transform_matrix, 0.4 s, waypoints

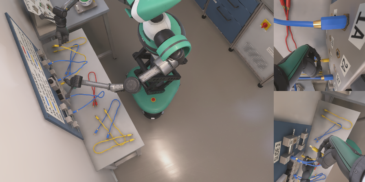R 593 -240 1060, 42 75 -51, 2 -57 -82, 0, tips 17 39 107, 19 55 109, 7 46 63, -11 43 55, -22 42 51. L 671 -82 919, 50 -81 -30, 25 -19 95, 0, tips 15 -40 106, 19 -51 108, 7 -45 63, -10 -43 56, -22 -42 51. Base. Camera 498 672 2209, -15 -33 -93, -88 48 -2
right matrix: 0.906 0.016 0.423 0.593 -0.340 -0.567 0.751 -0.240 0.252 -0.824 -0.508 1.060; gripper: 0.000; thumb: 0.017 0.039 0.107; index: 0.019 0.055 0.109; middle: 0.007 0.046 0.063; ring: -0.011 0.043 0.055; little: -0.022 0.042 0.051
left matrix: 0.828 0.252 0.500 0.671 0.549 -0.192 -0.813 -0.082 -0.109 0.949 -0.298 0.919; gripper: 0.000; thumb: 0.015 -0.040 0.106; index: 0.019 -0.051 0.108; middle: 0.007 -0.045 0.063; ring: -0.010 -0.043 0.056; little: -0.022 -0.042 0.051
base: 0.000 0.000 0.000

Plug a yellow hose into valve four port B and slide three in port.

right matrix: 0.948 0.052 0.313 0.640 -0.231 -0.561 0.795 -0.230 0.217 -0.826 -0.520 1.041; thumb: 0.019 0.052 0.099; index: 0.021 0.042 0.100; ring: -0.010 0.044 0.055
left matrix: 0.828 0.258 0.499 0.668 0.550 -0.199 -0.811 -0.081 -0.110 0.946 -0.306 0.920; gripper: 0.013; thumb: 0.018 -0.028 0.108; index: 0.017 -0.067 0.107; middle: 0.006 -0.044 0.073; ring: -0.010 -0.040 0.065; little: -0.021 -0.040 0.057
